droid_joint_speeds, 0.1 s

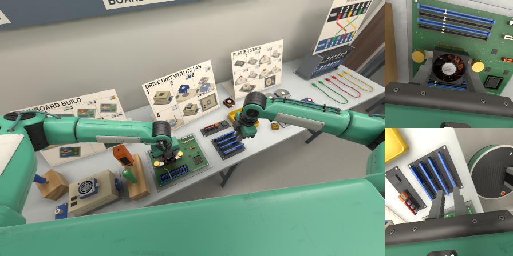R joints 58 59 -76 120 68 -86 -32, 467 -270 1001, 1 0 -100, -100 -5 -1, 18. L joints 72 28 -106 111 -116 75 -73, 447 66 923, 1 1 -100, 31 -95 -1, 59. Torso joints 800. Base. Camera 128 -11 1581, 58 -7 -81, -13 -99 0

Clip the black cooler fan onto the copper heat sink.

[0.00, -0.01, 0.00, -0.02, 0.01, 0.00, -0.01, 0.84, -0.07, -0.02, -0.03, -0.09, -0.05, -0.06, -0.04, 0.56, -0.002, 0.000, 0.000, 0.00]
